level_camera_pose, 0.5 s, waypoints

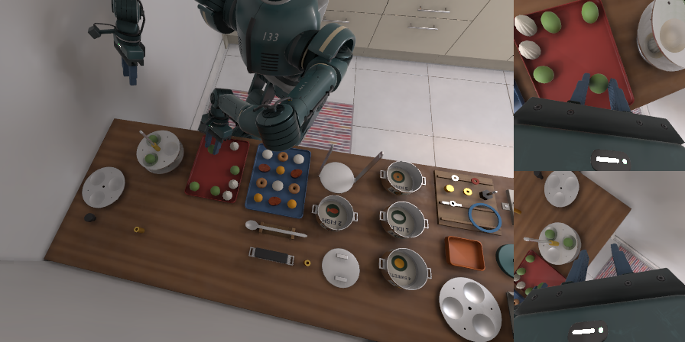R -467 588 592, -40 86 -32, -61 1 79, 42. L -215 768 408, -35 86 -37, -73 0 69, 35. Base. Camera 833, -5 93 37, 100 6 0
R383647398460586468439501579042 L446692352465586463427500569035 B500500500

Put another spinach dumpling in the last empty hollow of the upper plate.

L418678354459586471443500582031
